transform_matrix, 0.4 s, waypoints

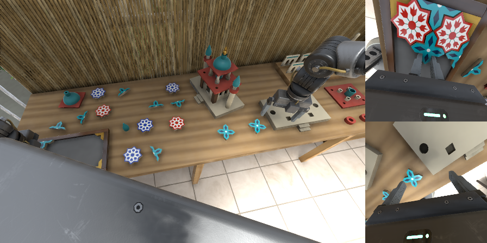R 601 -241 87, 0 0 -100, 5 -100 0, 110. L 172 603 33, 0 0 -100, 89 46 0, 21. Base. Head 17 57. Camera 117 21 644, 51 16 -84, 30 -96 0
right matrix: 0.999 0.052 -0.001 0.601 0.052 -0.999 0.000 -0.241 -0.001 0.000 -1.000 0.087; gripper: 0.110
left matrix: -0.462 0.887 -0.003 0.172 0.887 0.462 -0.002 0.603 -0.001 -0.003 -1.000 0.033; gripper: 0.021
base: 0.000 0.000 0.000
head: 0.300 1.002

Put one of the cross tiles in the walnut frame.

left matrix: -0.462 0.887 -0.002 0.172 0.887 0.462 -0.002 0.602 -0.001 -0.003 -1.000 0.030; gripper: 0.036
head: 0.300 1.000
